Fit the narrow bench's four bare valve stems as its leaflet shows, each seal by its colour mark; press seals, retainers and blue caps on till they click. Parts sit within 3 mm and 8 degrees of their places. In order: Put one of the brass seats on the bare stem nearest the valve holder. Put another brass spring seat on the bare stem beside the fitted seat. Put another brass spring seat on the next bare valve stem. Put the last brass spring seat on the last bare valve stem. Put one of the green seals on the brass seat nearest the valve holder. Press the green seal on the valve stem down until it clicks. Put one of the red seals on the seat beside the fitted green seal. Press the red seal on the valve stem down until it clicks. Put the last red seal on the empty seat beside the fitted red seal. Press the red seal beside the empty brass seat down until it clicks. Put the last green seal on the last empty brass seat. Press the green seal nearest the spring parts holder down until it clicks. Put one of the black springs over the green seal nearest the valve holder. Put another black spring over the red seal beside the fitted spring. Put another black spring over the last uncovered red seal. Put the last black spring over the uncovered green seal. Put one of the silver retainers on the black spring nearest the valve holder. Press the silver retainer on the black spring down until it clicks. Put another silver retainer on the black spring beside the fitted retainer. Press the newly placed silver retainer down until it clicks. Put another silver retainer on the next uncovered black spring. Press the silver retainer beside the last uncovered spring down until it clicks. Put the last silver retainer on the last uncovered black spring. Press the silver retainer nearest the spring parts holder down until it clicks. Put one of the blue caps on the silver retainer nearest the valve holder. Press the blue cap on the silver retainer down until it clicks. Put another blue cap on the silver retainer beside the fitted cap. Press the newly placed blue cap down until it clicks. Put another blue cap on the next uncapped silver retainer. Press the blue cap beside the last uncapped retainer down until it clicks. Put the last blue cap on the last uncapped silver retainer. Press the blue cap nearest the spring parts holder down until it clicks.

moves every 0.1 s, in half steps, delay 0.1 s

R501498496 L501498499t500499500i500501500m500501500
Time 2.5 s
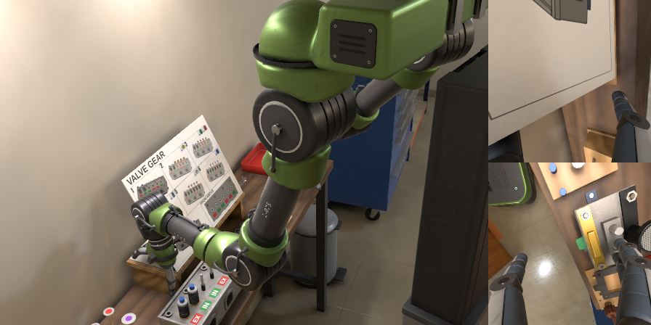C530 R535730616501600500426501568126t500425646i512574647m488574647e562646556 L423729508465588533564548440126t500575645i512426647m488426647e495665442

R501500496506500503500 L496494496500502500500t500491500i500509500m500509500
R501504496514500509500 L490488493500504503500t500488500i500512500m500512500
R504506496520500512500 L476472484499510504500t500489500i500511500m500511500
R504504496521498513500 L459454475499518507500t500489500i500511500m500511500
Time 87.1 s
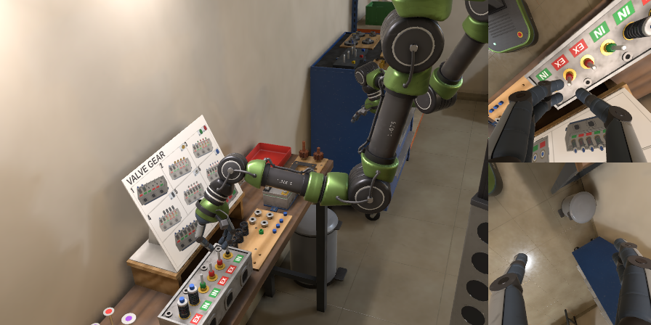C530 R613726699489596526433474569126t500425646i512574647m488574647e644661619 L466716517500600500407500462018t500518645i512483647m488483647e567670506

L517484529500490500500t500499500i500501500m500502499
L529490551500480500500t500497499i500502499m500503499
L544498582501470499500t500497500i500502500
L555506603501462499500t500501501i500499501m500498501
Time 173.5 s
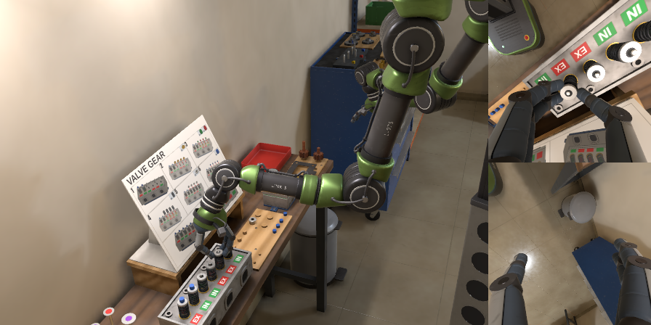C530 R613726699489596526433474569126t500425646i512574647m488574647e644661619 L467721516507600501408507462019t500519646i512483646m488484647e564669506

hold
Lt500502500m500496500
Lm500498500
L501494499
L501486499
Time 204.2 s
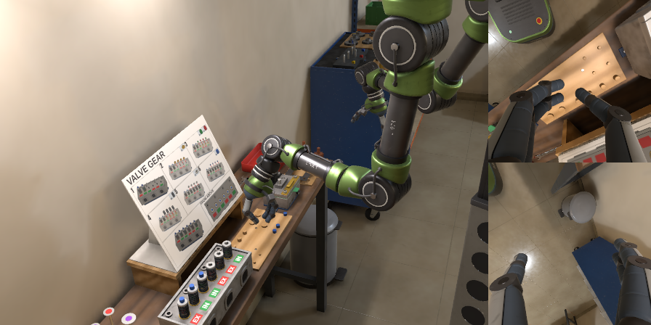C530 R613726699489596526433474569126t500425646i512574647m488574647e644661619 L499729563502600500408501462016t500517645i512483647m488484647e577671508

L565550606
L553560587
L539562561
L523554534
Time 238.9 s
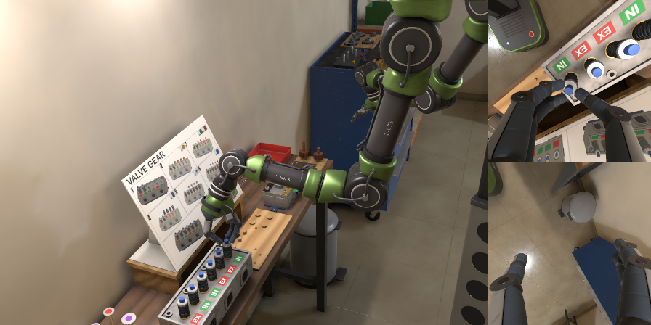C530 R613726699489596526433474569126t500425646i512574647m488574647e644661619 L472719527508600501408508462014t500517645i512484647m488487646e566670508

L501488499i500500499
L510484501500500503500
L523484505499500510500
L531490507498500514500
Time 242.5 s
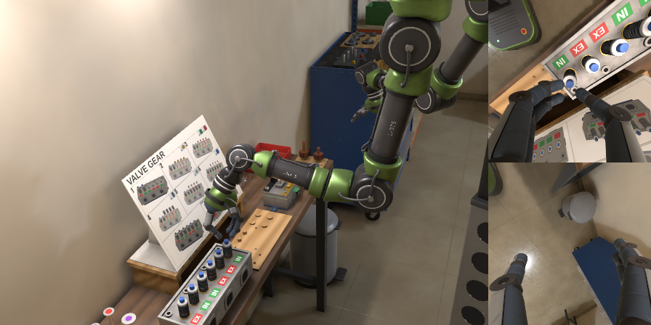C530 R613726699489596526433474569126t500425646i512574647m488574647e644661619 L472714528500600499407500462019t500519645i512483646m488483647e570670507

L531438487t500527500i500473500m500472500
L561434475t500528500i500472500m500472500
L588438464t500528500i500471500m500472500
L600448459t500524500i500474500m500474500
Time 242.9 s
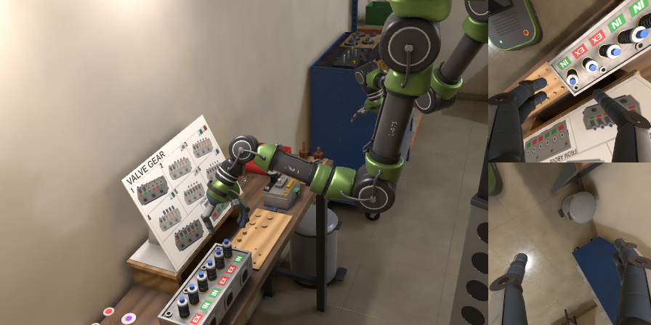C530 R613726699489596526433474569126t500425646i512574647m488574647e644661619 L475706527500600500407499462078t500549646i512454647m488453647e572671506

L599456461t500517499i500481499m500481499
L578468469t500510499m500490499
L556478478
L531488487
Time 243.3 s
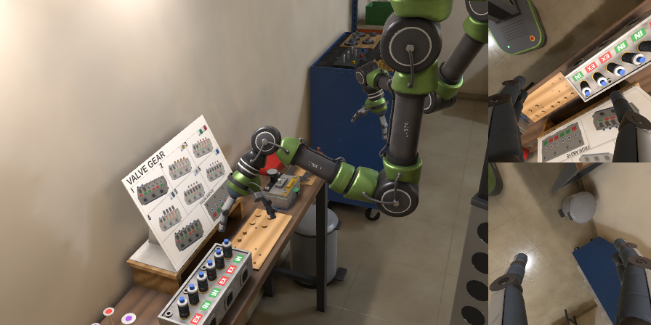C530 R613726699489596526433473569126t500425646i512574647m488574647e644661619 L490699521499600500407499462126t500574645i512426646m488426647e584672502

hold
hold
hold
hold
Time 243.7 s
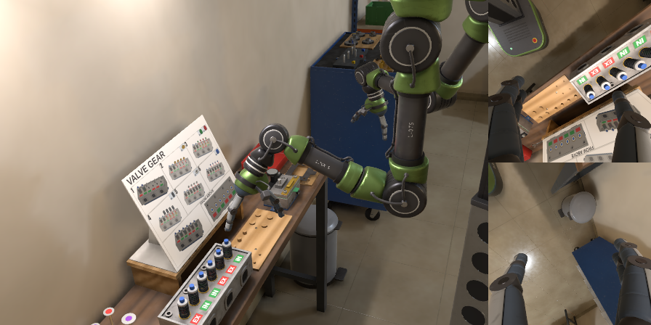C530 R613726699489596526433474569126t500425646i512574647m488574647e644661619 L494697520500600500407500462126t500576645i512425646m488426647e588671501

hold
hold
hold
hold
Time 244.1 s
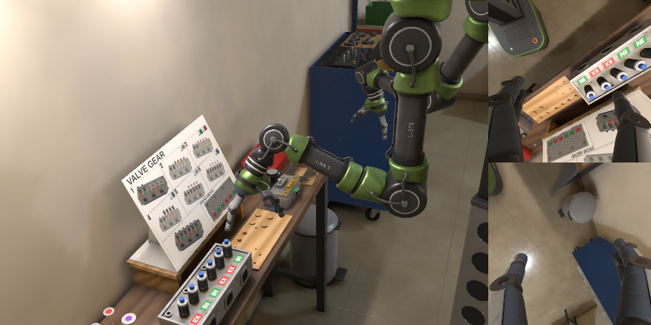C530 R613726699489596526433473569126t500425646i512574647m488574647e644661619 L494697519500600500407500462126t500576645i512425646m488426647e588671501

hold
hold
hold
hold
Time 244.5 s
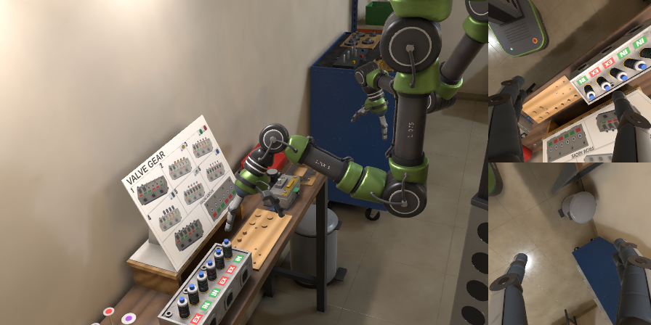C530 R613726699489596526433474569126t500425646i512574647m488574647e644661619 L494697519500600500407500462126t500576645i512425646m488426647e588671501

done
